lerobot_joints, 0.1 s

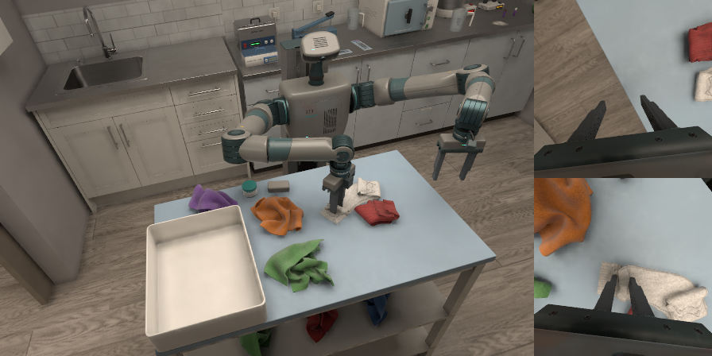R joints 109 28 -95 100 -74 91 36, 587 -108 857, 0 -1 -100, -57 82 -1, 28. L joints 119 42 -103 89 111 -97 27, 628 289 930, 0 0 -100, -32 -95 0, 80. Torso joints 465. Base. Camera 1373 -485 1761, -74 13 -66, 23 97 -7
{"right_j1.pos": 108.6, "right_j2.pos": 28.4, "right_j3.pos": -95.1, "right_j4.pos": 100.0, "right_j5.pos": -73.8, "right_j6.pos": 91.2, "right_j7.pos": 36.3, "right_grip.pos": 22, "left_j1.pos": 119.0, "left_j2.pos": 42.4, "left_j3.pos": -103.3, "left_j4.pos": 89.1, "left_j5.pos": 111.1, "left_j6.pos": -96.8, "left_j7.pos": 27.0, "left_grip.pos": 63, "t1.pos": 465.2, "forward.pos": 0.0, "left.pos": 0.0, "turn_left.pos": 0.0}

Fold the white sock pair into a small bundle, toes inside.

{"right_j1.pos": 108.3, "right_j2.pos": 28.2, "right_j3.pos": -95.1, "right_j4.pos": 100.3, "right_j5.pos": -73.5, "right_j6.pos": 90.9, "right_j7.pos": 37.0, "right_grip.pos": 20, "left_j1.pos": 119.0, "left_j2.pos": 42.4, "left_j3.pos": -103.3, "left_j4.pos": 89.0, "left_j5.pos": 111.1, "left_j6.pos": -96.9, "left_j7.pos": 27.0, "left_grip.pos": 63, "t1.pos": 464.9, "forward.pos": 0.0, "left.pos": 0.0, "turn_left.pos": 0.0}
